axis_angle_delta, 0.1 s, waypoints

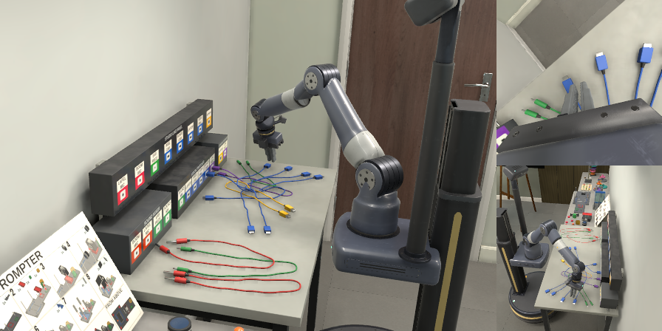R 473 -424 48, -13 -32 -94, -93 38 0, 8. Base. Camera 92 1609 758, 21 -92 -34, -97 -24 3

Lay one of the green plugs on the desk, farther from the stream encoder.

position: 1.8 0.3 1.4; rotation: -0.26 0.08 0.96 10.9; gripper: 2.5
base: 0.1 0.0 0.0
